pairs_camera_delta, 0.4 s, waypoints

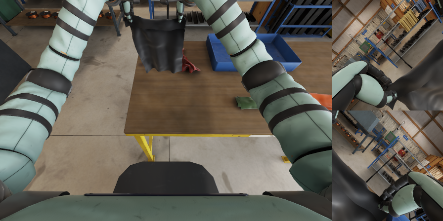R 50 -346 476, -5 27 96, -2 -96 27, 0, tips 13 32 104, 17 44 105, 4 45 105. L -132 -347 476, 5 27 96, -3 96 -27, 1, tips 13 -33 103, 17 -45 104, 4 -47 105. Base. Head 0 55. Camera 556, 0 -51 -86

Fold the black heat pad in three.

R: position x=-1 y=+1 z=-1 thumb thumb_x=+2 thumb_y=+14 thumb_z=-5 index index_x=+0 index_y=-8 index_z=-3 middle middle_x=+0 middle_y=-4 middle_z=-2 | L: position x=+1 y=+0 z=-1 grip=-1 thumb thumb_x=+1 thumb_y=-11 thumb_z=-4 index index_x=+0 index_y=+7 index_z=-3 middle middle_x=+0 middle_y=+4 middle_z=-2 | base forward=+0 left=+0 turn_left=+0.0
